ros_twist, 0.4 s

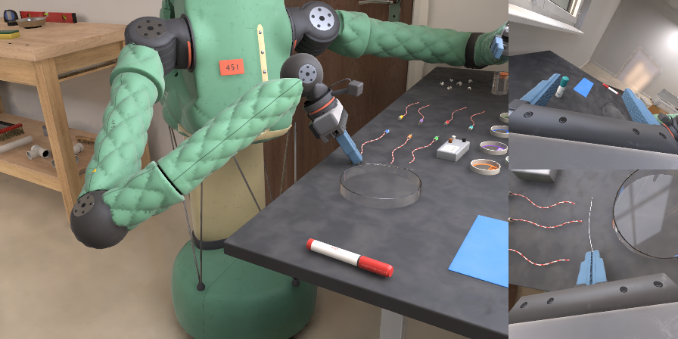R 601 81 816, 31 45 -84, 82 -57 0, 1. L 748 362 1013, 73 -68 -7, -64 -72 27, 110. Camera 1445 -444 1246, -86 30 -42, 35 93 -5

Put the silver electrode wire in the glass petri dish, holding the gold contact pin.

right_twist: {linear: {x: 0.024, y: -0.018, z: 0.086}, angular: {x: -0.02, y: 0.03, z: 0.00}}
right_gripper: {position: 0.000}
left_twist: {linear: {x: 0.001, y: 0.000, z: -0.001}, angular: {x: 0.00, y: 0.00, z: 0.00}}
left_gripper: {position: 0.110}
